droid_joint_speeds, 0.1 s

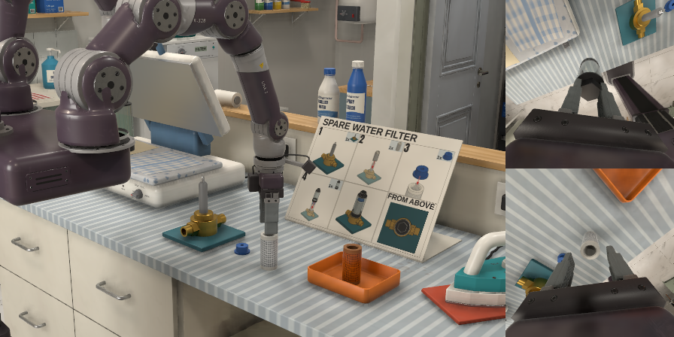R joints -2 48 31 78 1 22 -146, 479 -171 107, 0 1 -100, -55 -84 -1, 61. L joints 19 8 26 103 0 42 133, 393 305 335, 0 0 -100, -46 -89 0, 32. Torso joints 923. Base. Camera -488 -1241 641, 63 73 -27, 76 -65 0

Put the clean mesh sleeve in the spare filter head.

[0.00, 0.27, 0.01, -0.19, 0.00, -0.09, 0.00, 0.40, 0.00, -0.01, 0.00, 0.01, 0.00, 0.00, -0.01, 1.00, 0.000, 0.000, 0.000, 0.00]
